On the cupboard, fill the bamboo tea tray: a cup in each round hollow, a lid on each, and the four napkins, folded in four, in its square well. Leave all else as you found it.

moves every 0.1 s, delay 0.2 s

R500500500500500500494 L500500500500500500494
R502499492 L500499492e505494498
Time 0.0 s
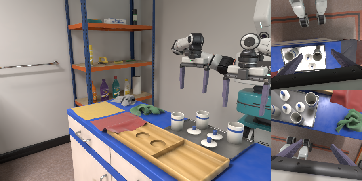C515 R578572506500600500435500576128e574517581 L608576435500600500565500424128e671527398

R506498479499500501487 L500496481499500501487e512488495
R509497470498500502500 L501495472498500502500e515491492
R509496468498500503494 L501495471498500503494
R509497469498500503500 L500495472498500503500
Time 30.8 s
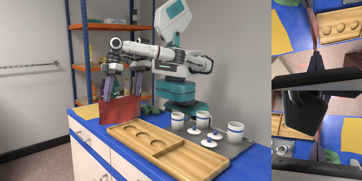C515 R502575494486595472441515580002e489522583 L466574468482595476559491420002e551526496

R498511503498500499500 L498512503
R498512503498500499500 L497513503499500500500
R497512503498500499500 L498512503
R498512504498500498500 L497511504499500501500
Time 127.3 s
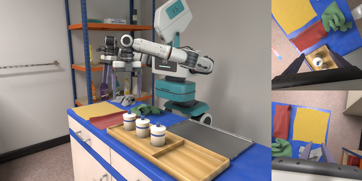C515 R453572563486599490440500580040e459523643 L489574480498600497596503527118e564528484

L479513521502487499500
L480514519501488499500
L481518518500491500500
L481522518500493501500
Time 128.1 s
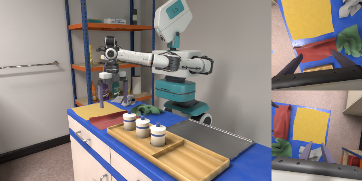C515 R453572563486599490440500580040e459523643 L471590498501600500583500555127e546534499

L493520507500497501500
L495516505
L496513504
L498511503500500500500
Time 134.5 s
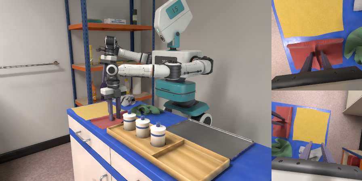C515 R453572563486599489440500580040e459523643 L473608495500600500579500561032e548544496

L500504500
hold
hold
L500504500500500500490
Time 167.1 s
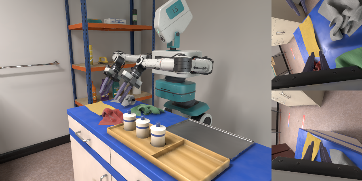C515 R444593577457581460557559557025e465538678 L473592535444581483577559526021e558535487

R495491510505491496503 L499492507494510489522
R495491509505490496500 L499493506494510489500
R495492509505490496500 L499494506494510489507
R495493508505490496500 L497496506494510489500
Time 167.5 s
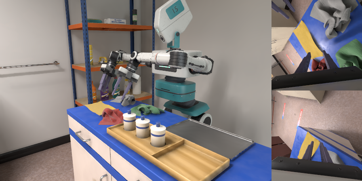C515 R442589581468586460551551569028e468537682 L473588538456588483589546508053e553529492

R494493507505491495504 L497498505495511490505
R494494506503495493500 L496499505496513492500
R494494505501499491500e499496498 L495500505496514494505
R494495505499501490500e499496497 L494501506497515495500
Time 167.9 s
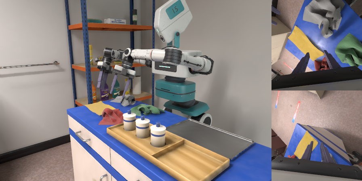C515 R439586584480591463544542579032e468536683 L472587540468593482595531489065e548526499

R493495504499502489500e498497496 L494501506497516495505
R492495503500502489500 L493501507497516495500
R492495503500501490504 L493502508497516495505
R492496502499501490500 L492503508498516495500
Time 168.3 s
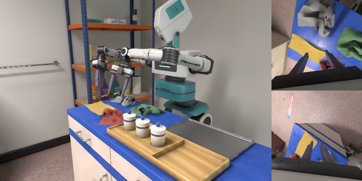C515 R437583586495592462552535578032e467534681 L469587543472594484591522466075e545526503

R492496501499501489505 L491504508498516495505
R491496500500501489500 L491505508497515495500
R490496500500501490507 L490505509497515495505
R490497499499502490500 L489505509497516495500
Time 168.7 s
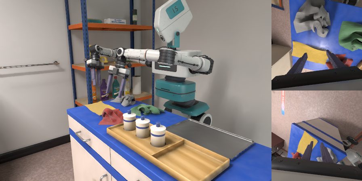C515 R433581587509592461558527577032e465534677 L466589546476596487582513444085e542527508

R490498498499502490508 L489507509497516495505
R490498498500501490500 L489508509497516495500
R490498497500501490500 L489508509498515495500
R494499498500501494500 L493506506499509497500
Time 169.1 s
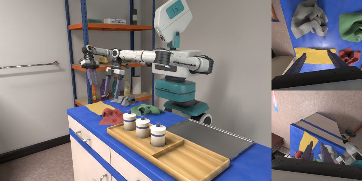C515 R429580587523589460563518576040e462533670 L461591550481597488567504426095e537529516

hold
hold
R500500500
R500501500500500500500
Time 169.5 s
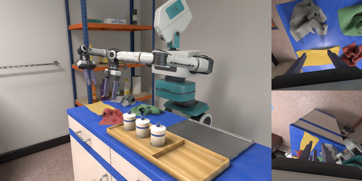C515 R427579586529587460565513575040e460533664 L459593552483598488558500419095e534531522

hold
hold
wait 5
L497505498
L495511496500501500500
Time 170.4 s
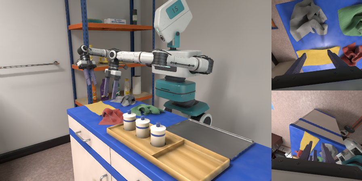C515 R427579586529587460565513575040e460533665 L459593552483598488558500419095e535531521

L495514496
L496514496500501500500
L496513496
L495513495500501500500
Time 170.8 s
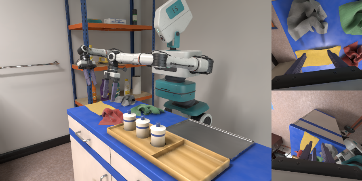C515 R427580586529587460565513575040e460533665 L457597551483598488558500418095e534533522

L495514495
L495512496499501500500
L497507498
hold
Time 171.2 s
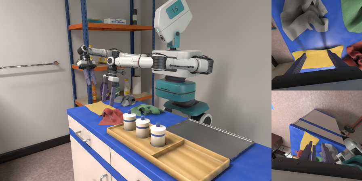C515 R427579586529587460565513575040e460533665 L456602549483598489556500417095e534536522

L500500500
hold
L500500500
L499503500
L499505499
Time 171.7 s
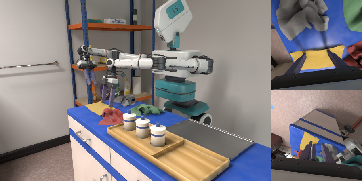C515 R427579586529587460565513575040e460533665 L455605548483598488556499417095e533537523

L499505499
L500503499
hold
L500501500
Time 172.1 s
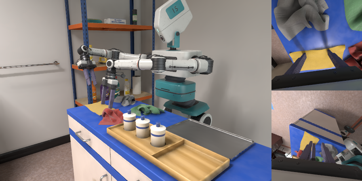C515 R427579586529587460565513575040e460533665 L454607548483598488556499417095e533538523

L499502500
hold
L500502500
hold
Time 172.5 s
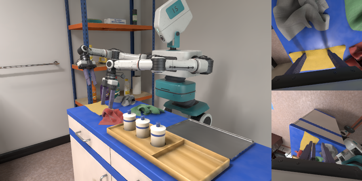C515 R427579586529587460565513575040e460533665 L454607548483598488556500417095e533539523

hold
R499500500 L500502500500500500490
L500503500500500500490
L500504500500500499490
hold
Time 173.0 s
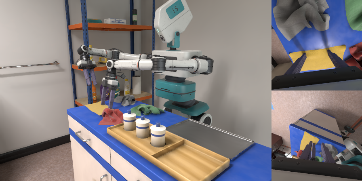C515 R427579586529587460565513575040e460533664 L454607548482598488556500417095e533539523

hold
L500504500500500500497
hold
hold
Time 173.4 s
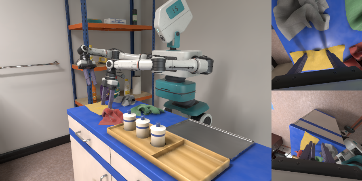C515 R427579586529587460565513575040e460533664 L454607548483598489556500417085e533539523

hold
hold
hold
hold
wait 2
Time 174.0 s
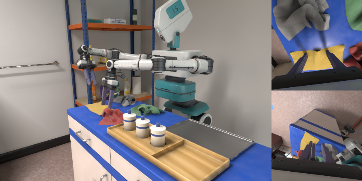C515 R427579586529587460565513575040e460533664 L454607548483598488556500417082e533539523

L500504500500500500490
hold
L501504499500500500497
hold
L500504500
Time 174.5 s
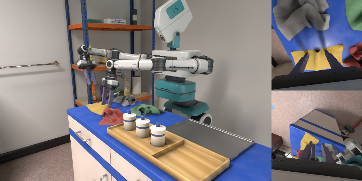C515 R427579586529587460565513575040e460533664 L454607548483598488556500417073e533539523

hold
L500504500500500499490
hold
hold
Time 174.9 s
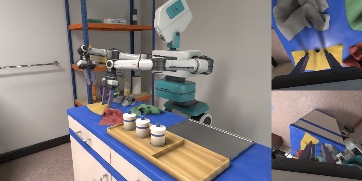C515 R427579586529587460565513575040e460533664 L454607548482598488556500417070e533539523

hold
L501504500500500500490
L501504500500500500490
L500504500500500500497
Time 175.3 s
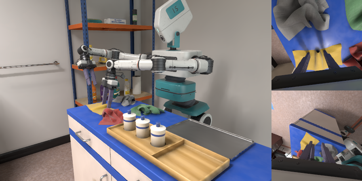C515 R427579586529587460565513575040e460533664 L454607548483598488556500417051e533539523

hold
hold
hold
hold
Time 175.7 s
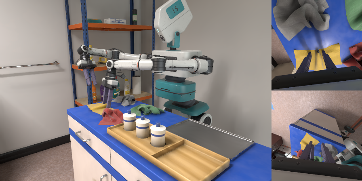C515 R427579586529587460565513575040e460533664 L454607548482598488556500417047e533539523

hold
L500504500500500499490
hold
L501504500500500500497
hold
L500505499
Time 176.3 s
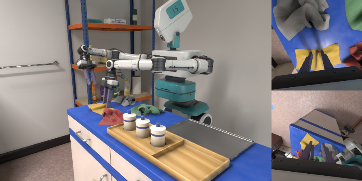C515 R427579586529587460565513575040e460533664 L454607548483598488556500417037e533539524

hold
L500504500500500499490
hold
L501505500
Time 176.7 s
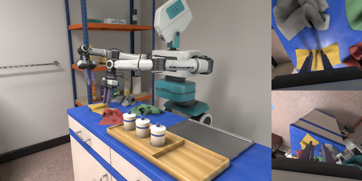C515 R427579586529587460565513575040e460533664 L454607548483598488556500417034e533539523

hold
L501505500500500500490
L500505500500500500490
L500505500500500500497
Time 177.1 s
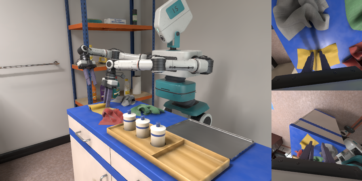C515 R427579586529587460565513575040e460533664 L454607548483598489556500417024e533539523

hold
hold
L501504500
L501504500500500499494
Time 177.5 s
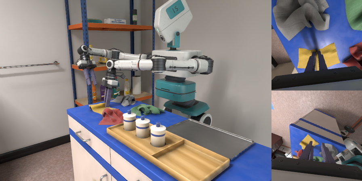C515 R427579586529587460565513575040e460533664 L454607548482598488556500417012e533539523

L500504500500500499494
hold
hold
hold
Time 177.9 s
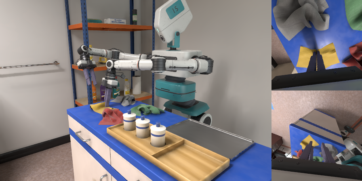C515 R427579586529587460565513575040e460533664 L454607548483598488556500417004e533539523

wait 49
L500500500
L500500500500500500508
L500500500
L500499500500499501520
L500498499
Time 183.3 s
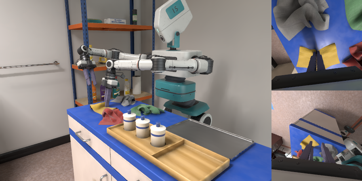C515 R426579586529587460565513575040e460533664 L454607548483598488556500417004e533539523

L499498499500500500512
hold
L499499500
L497499498500500502500
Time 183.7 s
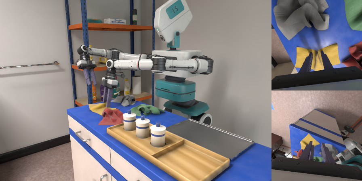C515 R426579586529587460565513575040e460533664 L454606548483598488556500417036e533538523

L495499497500500503500
L493500495501500504500
L491500493501500505503
L491500493501500504500
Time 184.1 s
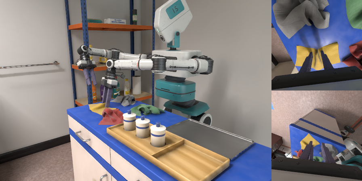C515 R426579586529587460565513575040e460533664 L453606547480597488556502417036e533538522

L491500494501500504500
L491500494
L493501494
L493503496
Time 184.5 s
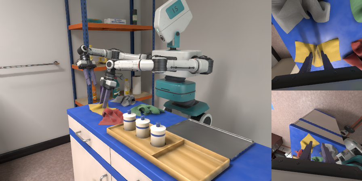C515 R426579586529587460565513575040e460533664 L448606544474596490556507417036e534539520

L493503496
hold
L499502499
hold
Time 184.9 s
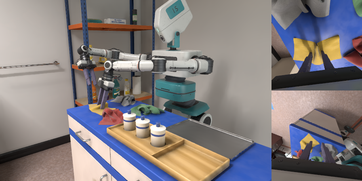C515 R427579586529587460565513575040e460533664 L445607542474596490556507417039e533540522

hold
hold
hold
L500502500500500500461
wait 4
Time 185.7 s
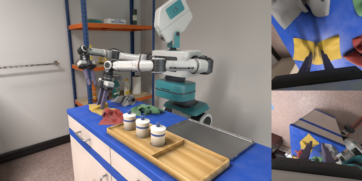C515 R427579586529587460565513575040e460533664 L445607542474596490556506417028e533540522

hold
hold
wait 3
L500496500499500501500
L500490500499500502500
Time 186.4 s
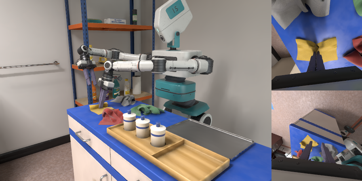C515 R427579586529587460565513575040e460533664 L445607542473596490556507417003e533540522

L500486500499500502500
L500485500499499502500
L500484501499499502500
L500484501499500501500
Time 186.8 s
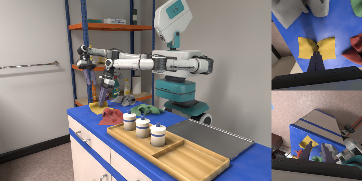C515 R426579586529587460565513575040e460533664 L445602542471595489556507417003e534538521

L501484500499500501500
L501483500498500502500
L501482500
L502481501499500501500
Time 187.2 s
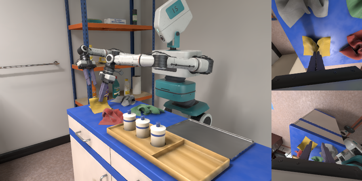C515 R426579586529587460565513575040e460533664 L445595542469594487556507417003e535534520

L503481500
L504480500500500501500
L505479500500500501500
L505478499499500501500
